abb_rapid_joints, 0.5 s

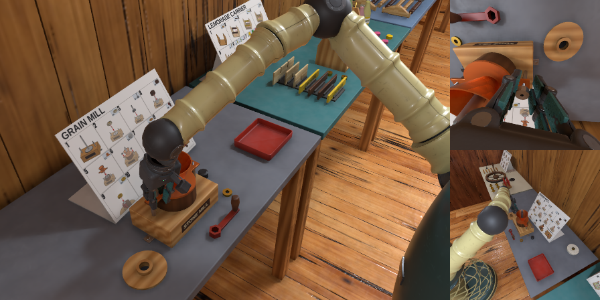R joints 129 17 54 96 -72 -69 -79, 792 -5 170, 26 -16 -95, 56 83 1, 25. Torso joints 558. Base. Camera 398 615 903, 25 -73 -63, -95 -33 0
MoveAbsJ [128.5,16.7,53.7,96.2,-71.8,-69.4,-79.1], vmax, fine, tool0;
g_MoveTo 25.1;
Set_torso [557.7];
Set_base [0.0,0.0,0.0];

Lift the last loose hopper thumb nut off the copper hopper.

MoveAbsJ [127.0,10.5,50.2,97.3,-68.2,-70.3,-52.0], vmax, fine, tool0;
g_MoveTo 0.0;
Set_base [0.1,0.0,0.0];
